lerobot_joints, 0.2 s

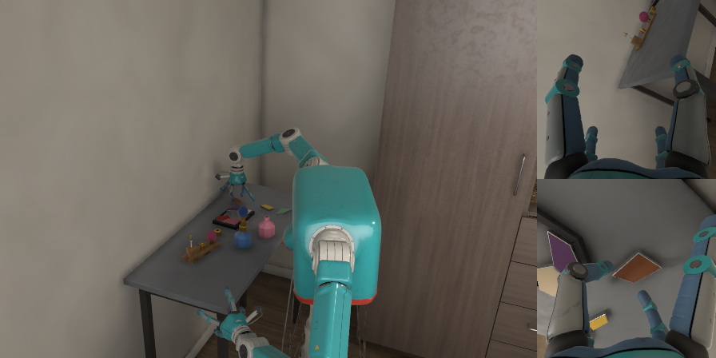R joints 43 90 -66 65 106 -67 105, 377 -691 42, -1 0 -100, -54 -84 1, 49, tips 0 -31 123, 96 0 109, 0 31 124, -96 0 109. L joints 4 64 -47 124 25 14 89, 345 167 74, 53 -84 -7, -82 -50 -28, 126, tips 0 73 123, 73 0 123, 0 -73 123, -73 0 123. Torso joints 393. Base. Camera 172 1425 1098, 3 -91 -41, -100 -4 2
{"right_j1.pos": 43.2, "right_j2.pos": 90.0, "right_j3.pos": -66.5, "right_j4.pos": 64.7, "right_j5.pos": 106.0, "right_j6.pos": -67.5, "right_j7.pos": 105.1, "right_grip.pos": 39, "right_thumb_x.pos": 0.0, "right_thumb_y.pos": -31.1, "right_thumb_z.pos": 123.1, "right_index_x.pos": 96.2, "right_index_y.pos": 0.0, "right_index_z.pos": 108.6, "right_middle_x.pos": 0.0, "right_middle_y.pos": 31.2, "right_middle_z.pos": 123.6, "right_ring_x.pos": -95.7, "right_ring_y.pos": 0.0, "right_ring_z.pos": 109.1, "left_j1.pos": 3.6, "left_j2.pos": 64.2, "left_j3.pos": -46.8, "left_j4.pos": 123.7, "left_j5.pos": 25.4, "left_j6.pos": 13.6, "left_j7.pos": 88.7, "left_grip.pos": 100, "left_thumb_x.pos": 0.0, "left_thumb_y.pos": 72.7, "left_thumb_z.pos": 123.1, "left_index_x.pos": 72.8, "left_index_y.pos": 0.0, "left_index_z.pos": 123.1, "left_middle_x.pos": 0.0, "left_middle_y.pos": -72.8, "left_middle_z.pos": 123.1, "left_ring_x.pos": -72.8, "left_ring_y.pos": 0.0, "left_ring_z.pos": 123.1, "t1.pos": 392.8, "forward.pos": 0.0, "left.pos": 0.0, "turn_left.pos": 0.0}

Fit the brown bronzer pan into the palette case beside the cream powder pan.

{"right_j1.pos": 42.8, "right_j2.pos": 89.0, "right_j3.pos": -66.4, "right_j4.pos": 62.0, "right_j5.pos": 106.5, "right_j6.pos": -67.4, "right_j7.pos": 107.7, "right_grip.pos": 39, "right_thumb_x.pos": 0.0, "right_thumb_y.pos": -31.2, "right_thumb_z.pos": 123.1, "right_index_x.pos": 96.2, "right_index_y.pos": 0.0, "right_index_z.pos": 108.8, "right_middle_x.pos": 0.0, "right_middle_y.pos": 31.4, "right_middle_z.pos": 123.6, "right_ring_x.pos": -96.7, "right_ring_y.pos": 0.0, "right_ring_z.pos": 108.5, "left_j1.pos": 3.6, "left_j2.pos": 64.2, "left_j3.pos": -46.8, "left_j4.pos": 123.7, "left_j5.pos": 25.4, "left_j6.pos": 13.6, "left_j7.pos": 88.7, "left_grip.pos": 100, "left_thumb_x.pos": 0.0, "left_thumb_y.pos": 72.7, "left_thumb_z.pos": 123.1, "left_index_x.pos": 72.8, "left_index_y.pos": 0.0, "left_index_z.pos": 123.1, "left_middle_x.pos": 0.0, "left_middle_y.pos": -72.8, "left_middle_z.pos": 123.1, "left_ring_x.pos": -72.8, "left_ring_y.pos": 0.0, "left_ring_z.pos": 123.1, "t1.pos": 392.8, "forward.pos": 0.0, "left.pos": 0.0, "turn_left.pos": 0.0}
